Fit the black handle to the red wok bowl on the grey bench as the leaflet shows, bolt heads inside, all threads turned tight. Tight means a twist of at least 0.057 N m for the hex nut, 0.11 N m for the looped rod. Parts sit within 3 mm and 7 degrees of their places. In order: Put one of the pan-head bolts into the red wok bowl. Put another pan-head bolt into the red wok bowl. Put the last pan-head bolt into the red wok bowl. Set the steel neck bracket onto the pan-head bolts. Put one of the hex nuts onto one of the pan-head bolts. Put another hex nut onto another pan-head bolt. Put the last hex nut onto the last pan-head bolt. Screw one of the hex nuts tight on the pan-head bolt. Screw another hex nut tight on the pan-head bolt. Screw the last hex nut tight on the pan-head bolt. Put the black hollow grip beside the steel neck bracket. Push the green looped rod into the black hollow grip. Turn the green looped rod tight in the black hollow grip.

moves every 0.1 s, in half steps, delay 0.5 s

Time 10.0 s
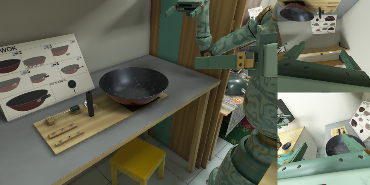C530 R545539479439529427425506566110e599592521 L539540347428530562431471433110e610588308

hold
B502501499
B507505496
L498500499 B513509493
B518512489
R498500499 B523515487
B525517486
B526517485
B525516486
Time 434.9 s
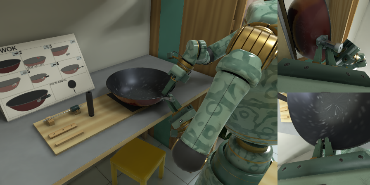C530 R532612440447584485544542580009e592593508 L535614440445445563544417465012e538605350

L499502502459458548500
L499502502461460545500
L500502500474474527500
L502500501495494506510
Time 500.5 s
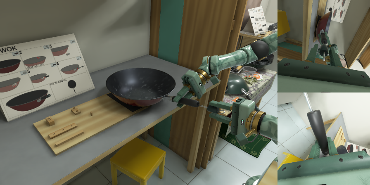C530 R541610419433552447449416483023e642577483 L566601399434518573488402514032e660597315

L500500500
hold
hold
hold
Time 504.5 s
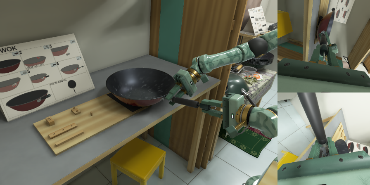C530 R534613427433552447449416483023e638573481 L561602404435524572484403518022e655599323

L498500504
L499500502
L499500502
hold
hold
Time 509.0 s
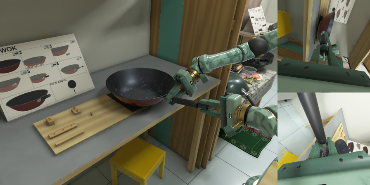C530 R534613427433552447449416483023e638573481 L560602406436525572484403519022e653599324

hold
hold
L501500503
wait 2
L500498500
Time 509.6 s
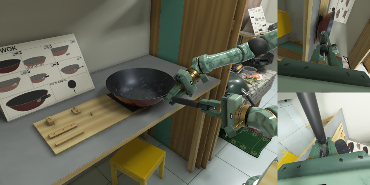C530 R534613427433552447449416483023e638573481 L561602405435524572484403518022e654599323

L499498502
hold
hold
hold
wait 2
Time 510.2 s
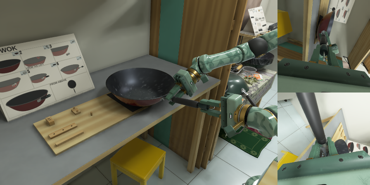C530 R534613427433552447449416483023e638573481 L560602406435524572484403518022e654599324

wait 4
L500498500
hold
hold
L498500499
hold
L500498500500498500500
L499498502
hold
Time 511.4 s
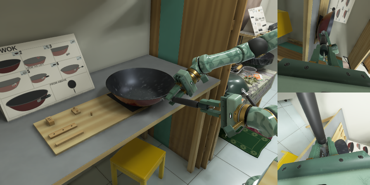C530 R534613427433552447449416483023e638573481 L560602406435524573484403518022e654599324

hold
hold
L500498500
hold
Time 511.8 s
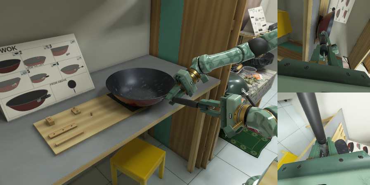C530 R534613427433552447449416483023e638573481 L560602406435524572484403518022e654599324

hold
L500500500
hold
L500502500
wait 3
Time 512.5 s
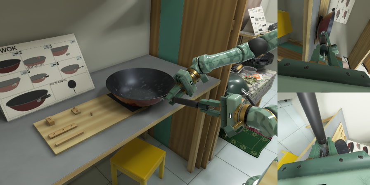C530 R534613427433552447449416483023e638573481 L560602406435524572484403518022e654599324

hold
L503500499
hold
L502496501
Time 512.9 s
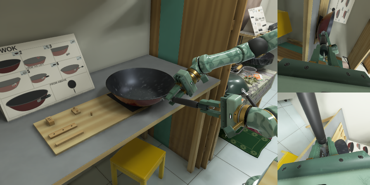C530 R534613427433552447449416483023e638573481 L560603406435524572484403517022e654599324

hold
L502496501
L500496500
hold
hold
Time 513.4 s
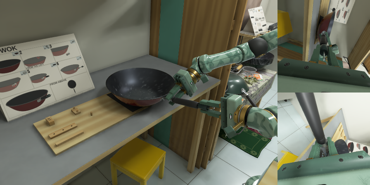C530 R534613427433552447449416483023e638573481 L560603406435524572484403518022e654599324

L500498500
hold
L499500497
hold
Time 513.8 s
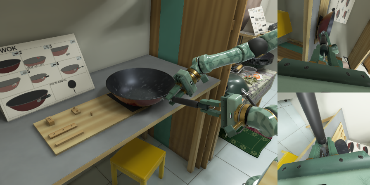C530 R534613427433552447449416483023e638573481 L560602406435524572484403518022e654600324

L503500499
hold
L502500501
L502500501
L502498501
L502496501
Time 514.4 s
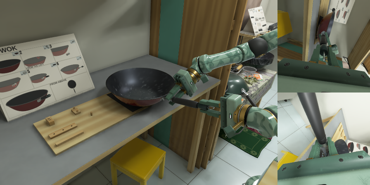C530 R534613427433552447449416483023e638573481 L560603405435524572484403518022e654599324

hold
hold
L500496500
hold
L500498500
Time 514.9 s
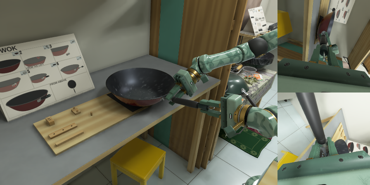C530 R534613427433552447449416483023e638573481 L560603406435524572484403518022e654600324

L501500498
L501500498
hold
L500500500
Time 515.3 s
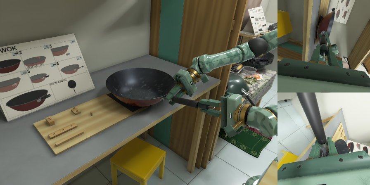C530 R534613427433552447449416483023e638573481 L560602406435524572484403518022e654600324

hold
L502500501
hold
L504498502
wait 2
L500498500
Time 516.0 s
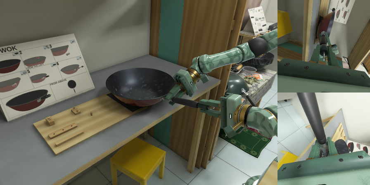C530 R534613427433552447449416483023e638573481 L560603405435524572484403518022e654599324

L500496500
hold
L498498499
hold
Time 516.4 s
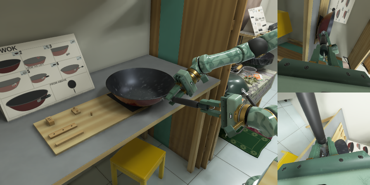C530 R534613427433552447449416483023e638573481 L560603406435524572484403518022e654600324

L501500498
hold
hold
L500500500
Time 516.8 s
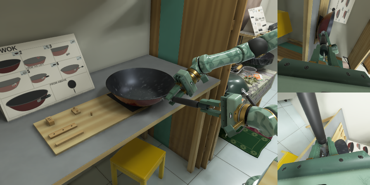C530 R534613427433552447449416483023e638573481 L560602406435524572484403518022e654600324

L502500501
hold
hold
L500498500
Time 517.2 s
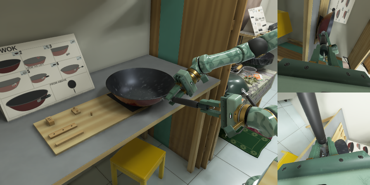C530 R534613427433552447449416483023e638573481 L560602406435524572484403518022e654599324

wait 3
L500496500
hold
hold
L500498500
L498500499
hold
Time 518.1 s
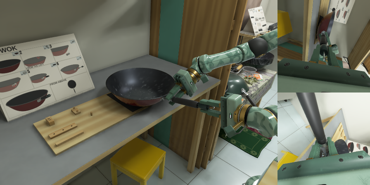C530 R534613427433552447449416483023e638573481 L560603406435524572484403518022e654599324

L500502500
hold
hold
L502500501
hold
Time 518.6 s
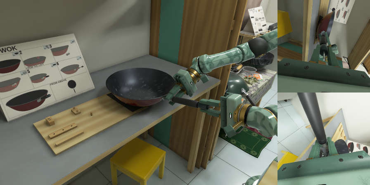C530 R534613427433552447449416483023e638573481 L560602406435524572484403518022e654599324

L502498501
hold
L501496503
hold
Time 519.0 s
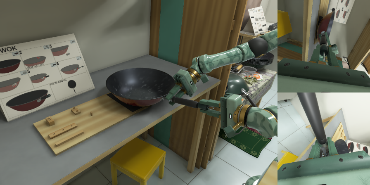C530 R534613427433552447449416483023e638573481 L560602405435524572484403518022e654599324

L500496500
hold
hold
L500498500
hold
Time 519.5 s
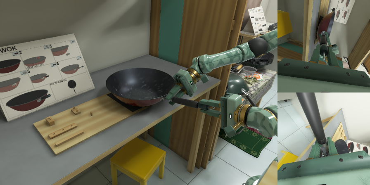C530 R534613427433552447449416483023e638573481 L560603406435524572484403518022e654600324

hold
L500500500
hold
hold
L500500500
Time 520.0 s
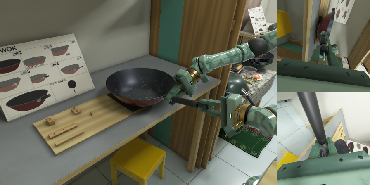C530 R534613427433552447449416483023e638573481 L560602406435524572484403518022e654599324

hold
L500502500
L502502501
L502500501
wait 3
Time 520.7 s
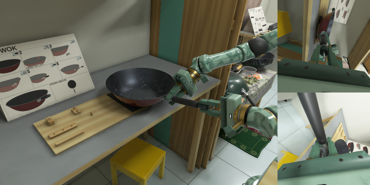C530 R534613427433552447449416483023e638573481 L560602406435524572484403518022e654599324

L500496500
hold
hold
hold
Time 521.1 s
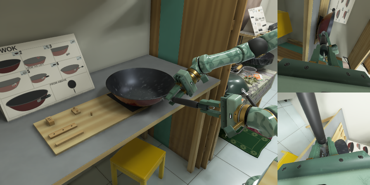C530 R534613427433552447449416483023e638573481 L560603406435524572484403518022e654600324

hold
L500500500
hold
hold
L502500501
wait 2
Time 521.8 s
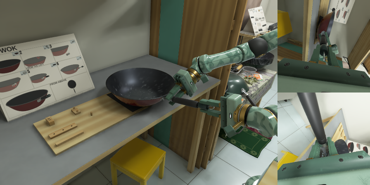C530 R534613427433552447449416483023e638573481 L560602406435524572484403518022e654599324

hold
L500498500500502500500
L500500500
L498500499502502501500
L498500499503502499500
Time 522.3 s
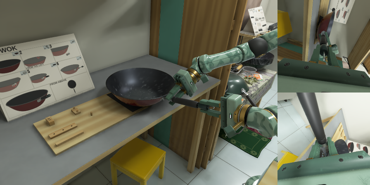C530 R534613427433552447449416483023e638573481 L560603406435524572484403518022e654599324

hold
L500500500500502500500
L500500500
hold
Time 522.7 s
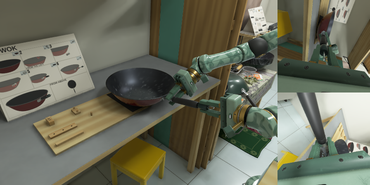C530 R534613427433552447449416483023e638573481 L560603405436524573484403518022e653599323

hold
hold
L502498501
hold
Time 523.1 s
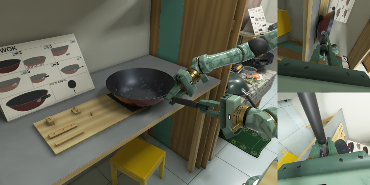C530 R535613427433552447449416483023e638573481 L560603405437523574484403517022e652598322

L500496500
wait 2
L498498499
L498500499
hold
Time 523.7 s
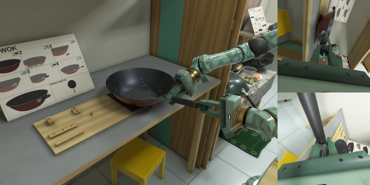C530 R534613427433552447449416483023e638573481 L560603405437524574484403517022e652598321

hold
L502500501
L502502501
L502500501
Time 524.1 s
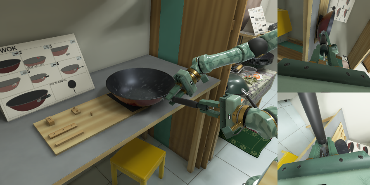C530 R534613427433552447449416483023e638573481 L560602405437524574484403517022e651598321

hold
L502498501
hold
L502496501
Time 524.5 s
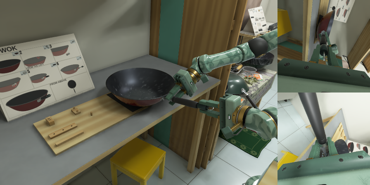C530 R534613427433552447449416483023e638573481 L560603405437523574484403517022e651598321

hold
hold
L500498500
hold
hold
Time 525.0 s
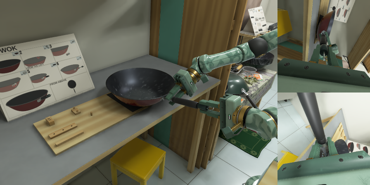C530 R534613427433552447449416483023e638573481 L560603405437524574484403517022e652598321

L500498500
hold
L498498499
L498500499
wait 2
L500500500
L502502501
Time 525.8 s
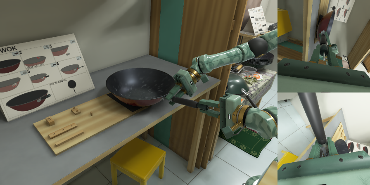C530 R534613427433552447449416483023e638573481 L560602405437524574484403517022e652598321

hold
L501500503
L501498503
hold
hold
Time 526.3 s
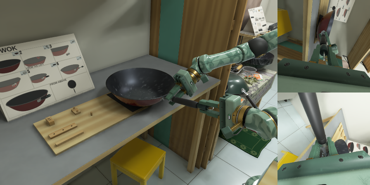C530 R534613427433552447449416483023e638573481 L560603405437523574484403517022e651597321

L499498502
hold
hold
L499498502
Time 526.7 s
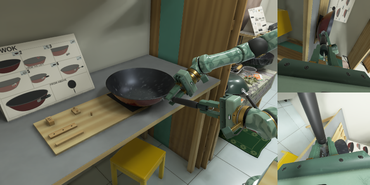C530 R534613427433552447449416483023e638573481 L560603405437524574484403517022e652598321

hold
hold
L499500502
hold
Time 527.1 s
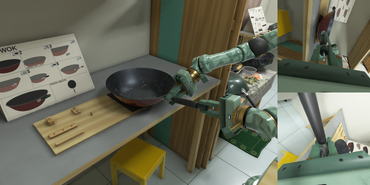C530 R534613427433552447449416483023e638573481 L560603405437524574484403518022e652598321

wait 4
L501498503
hold
hold
hold
L499496502
hold
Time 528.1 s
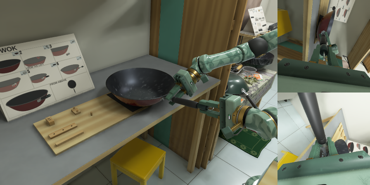C530 R534613427433552447449416483023e638573481 L560603405437524574484403517022e652598321

hold
L501496503
hold
hold
hold
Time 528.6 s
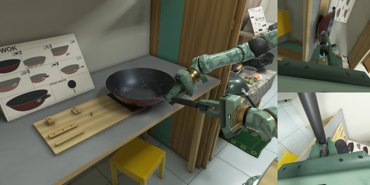C530 R534613427433552447449416483023e638573481 L560603405437524574484403518022e652598322

L499498502
hold
L499500502
hold
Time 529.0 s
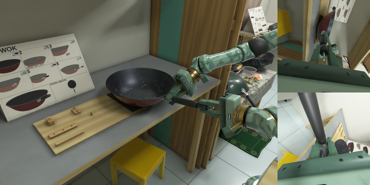C530 R534613427433552447449416483023e638573481 L560602405437524574484403518022e652598322

hold
L498500504
hold
hold
L499500502
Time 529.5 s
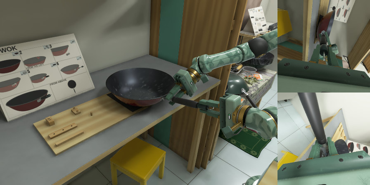C530 R534613427433552447449416483023e638573481 L560603405437524574484403517022e652598321

hold
L502500501
hold
hold
L500500500
hold
L500502500
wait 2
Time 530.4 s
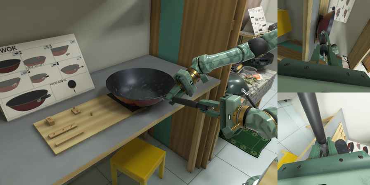C530 R534613427433552447449416483023e638573481 L560603405437523574484403517022e652598321

hold
hold
hold
L501498503
